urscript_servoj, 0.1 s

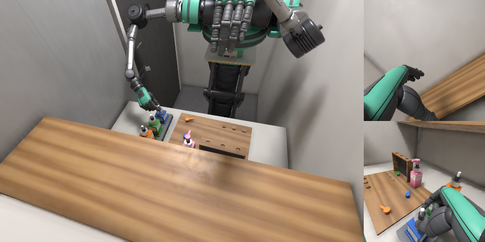R joints 48 87 -79 99 154 -37 -58, 392 -320 134, -11 51 -85, 88 45 15, 17, tips 16 25 125, 15 68 126, 7 44 69, -10 41 62, -22 40 56. L joints 96 8 -48 83 25 -96 46, 582 2 624, 50 0 -87, -87 0 -50, 96, tips 15 12 123, 21 -106 124, 4 -106 125, -13 -107 122, -28 -104 102. Torso joints 355. Base. Camera 980 46 855, -57 -23 -78, -28 96 -8
servoj([0.8353, 1.5254, -1.3735, 1.7192, 2.6813, -0.6386, -1.0194]) # right
rq_move(211) # right
set_thumb([0.016, 0.025, 0.125]) # right
set_index([0.015, 0.068, 0.126]) # right
set_middle([0.007, 0.044, 0.069]) # right
set_ring([-0.010, 0.041, 0.062]) # right
set_little([-0.022, 0.040, 0.056]) # right
servoj([1.6742, 0.1480, -0.8345, 1.4555, 0.4441, -1.6835, 0.7988]) # left
rq_move(0) # left
set_thumb([0.015, 0.012, 0.123]) # left
set_index([0.021, -0.106, 0.124]) # left
set_middle([0.004, -0.106, 0.125]) # left
set_ring([-0.013, -0.107, 0.122]) # left
set_little([-0.028, -0.104, 0.102]) # left
set_torso([0.355])
set_base([0.000, 0.000, 0.0000])

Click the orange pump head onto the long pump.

rq_move(209) # right
set_thumb([0.015, 0.024, 0.125]) # right
set_index([0.015, 0.069, 0.125]) # right
set_middle([0.007, 0.044, 0.071]) # right
set_ring([-0.010, 0.040, 0.065]) # right
set_little([-0.021, 0.039, 0.058]) # right
